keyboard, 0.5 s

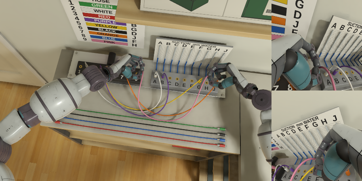R 315 952 418, -84 53 13, 15 0 99, 0, tips 22 49 134, 28 65 137, 9 56 78. L 22 993 460, 76 64 -12, -14 -1 -99, 0, tips 24 -49 134, 32 -65 136, 9 -56 78. Base. Camera 1094, -1 94 35, 100 1 0

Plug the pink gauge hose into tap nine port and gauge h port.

L> a1 f10 j1 thumb 0 -1 -1 index 0 1 0
